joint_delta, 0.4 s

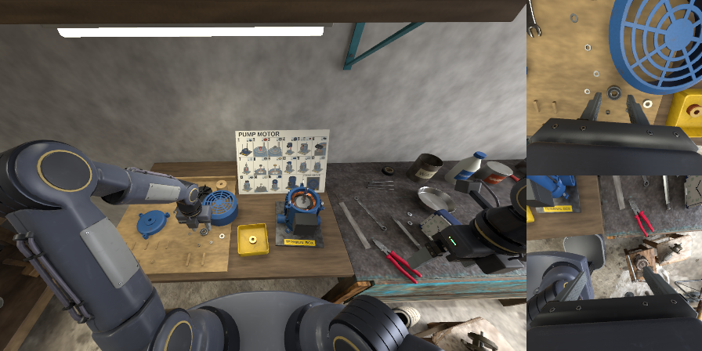R joints -28 -40 -24 114 -36 104 1, 173 -380 1172, 0 0 -100, 0 -100 0, 104. L joints 0 30 -4 116 -30 37 21, 404 229 914, -1 -1 -100, 0 -100 1, 46. Torso joints 561. Base. Camera 51 -3 1575, 69 -2 -73, -3 -100 0

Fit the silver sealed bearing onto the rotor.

L498509494502493489508500 B500500500
